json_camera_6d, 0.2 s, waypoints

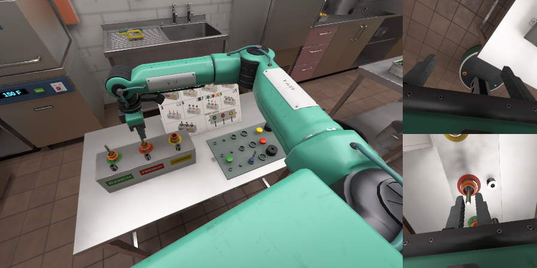R -218 -4 593, -1 66 75, 36 70 -61, 18. L -528 178 341, 0 67 75, 74 -50 45, 110. Base. Head -27 48. Camera 650, 0 -66 -75
{"right": {"position": [-0.218, -0.004, 0.593], "rotation": [0.932, -0.265, 0.246, 0.361, 0.704, -0.611], "gripper": 0.018}, "left": {"position": [-0.528, 0.178, 0.341], "rotation": [-0.671, -0.553, 0.493, 0.741, -0.501, 0.447], "gripper": 0.110}, "base": [0.000, 0.000, 0.000], "head": [-0.474, 0.843]}

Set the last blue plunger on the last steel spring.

{"right": {"position": [-0.171, -0.009, 0.589], "rotation": [0.933, -0.263, 0.247, 0.361, 0.705, -0.611], "gripper": 0.018}, "left": {"position": [-0.527, 0.177, 0.341], "rotation": [-0.671, -0.554, 0.493, 0.741, -0.500, 0.448], "gripper": 0.110}, "base": [0.000, 0.000, 0.000], "head": [-0.472, 0.843]}
